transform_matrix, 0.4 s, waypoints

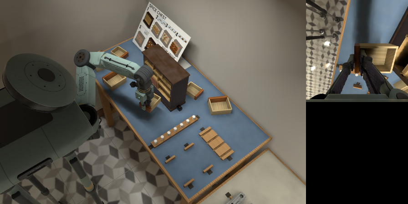R 544 -25 150, 0 -1 -100, 96 29 0, 12. Base. Camera 98 -714 1339, 34 47 -82, 81 -59 0
matrix: -0.291 0.957 0.001 0.544 0.957 0.291 -0.009 -0.025 -0.009 -0.001 -1.000 0.150; gripper: 0.012
base: 0.000 0.000 0.000

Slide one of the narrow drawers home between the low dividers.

matrix: -0.005 1.000 0.004 0.578 1.000 0.005 -0.001 0.078 -0.001 0.004 -1.000 0.225; gripper: 0.000
